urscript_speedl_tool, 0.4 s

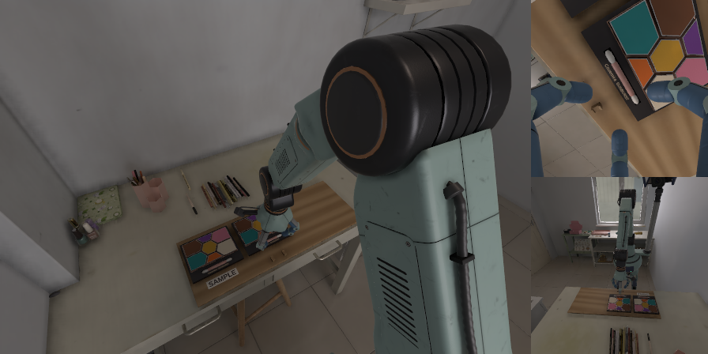R 17 619 421, -6 99 14, 50 -9 86, 58, tips 0 -37 138, 33 19 139, -32 19 139. Base. Camera 1447, 0 68 73, 100 0 0

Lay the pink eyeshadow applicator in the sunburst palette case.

speedl(in_tool([-0.029, -0.023, -0.105, -0.24, 0.28, 0.00]), a=5)
rq_move(149)
set_thumb([0.000, 0.000, 0.000])
set_index([0.000, 0.000, 0.000])
set_middle([0.000, 0.000, 0.000])
set_base([0.000, 0.000, 0.000])
